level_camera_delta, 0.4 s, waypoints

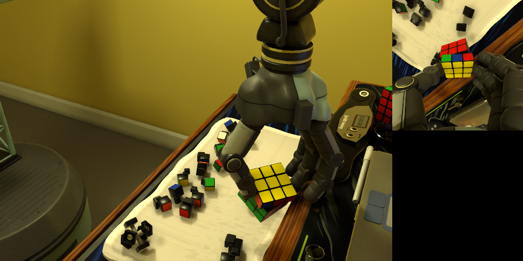R 109 363 439, 1 100 -4, 97 0 24, 52, tips 0 -37 176, 30 47 178, 0 38 180, -30 47 178. Camera 487, 0 53 85, 100 0 0

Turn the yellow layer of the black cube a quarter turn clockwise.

R501502498498570501488t500498500i500500500m500488498r500500500
